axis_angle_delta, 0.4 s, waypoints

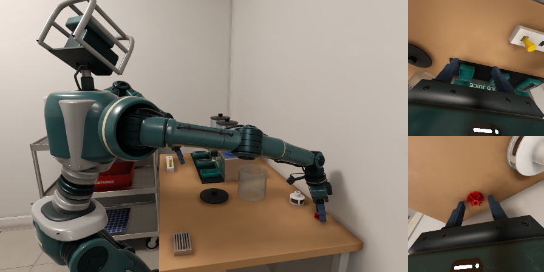R 538 -616 19, 11 -22 -97, 90 43 0, 53. L 454 19 101, 26 -22 -94, 63 78 0, 76. Base. Camera -314 -783 504, 74 63 -25, 65 -76 0

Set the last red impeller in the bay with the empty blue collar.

right position: 0.0 0.0 0.0; rotation: -0.79 -0.11 0.60 0.1; gripper: 2.5
base: 0.0 0.0 0.0
